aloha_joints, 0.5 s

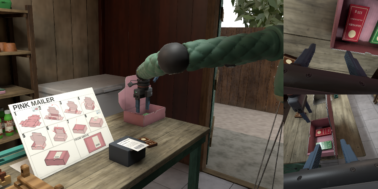R joints 69 29 -72 75 -66 59 -60, 923 6 224, -1 80 -60, 100 1 -1, 47. L joints 79 49 -97 96 81 -76 42, 801 288 110, 0 0 -100, -13 -99 0, 72. Torso joints 771. Base. Camera 24 1490 538, 53 -81 -23, -83 -55 2
[1.387, 0.852, -1.689, 1.675, 1.409, -1.327, 0.725, 0.66, 1.196, 0.509, -1.264, 1.312, -1.148, 1.022, -1.048, 0.43, 0.771, 0.000, 0.000, 0.000]

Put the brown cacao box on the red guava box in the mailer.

[1.368, 1.069, -1.704, 1.826, 1.389, -1.292, 0.554, 0.70, 1.150, 0.417, -1.276, 1.239, -1.172, 0.930, -1.021, 0.43, 0.772, 0.000, 0.000, 0.000]
